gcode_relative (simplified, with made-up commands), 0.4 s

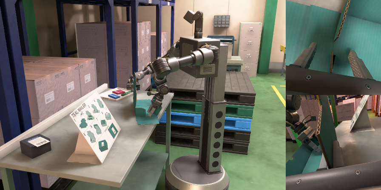R 533 -116 995, 14 99 0, 99 -14 5, 3. L 467 131 880, 50 -7 -86, -14 -99 0, 70. Base. Camera 915 1908 1589, -21 -93 -30, -97 22 -1

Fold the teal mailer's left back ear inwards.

T1 G91 G1 X0.0 Y0.7 Z2.0 A0.2 B-0.1 C0.0 S0.4
T2 G91 G1 X-4.5 Y2.1 Z1.6
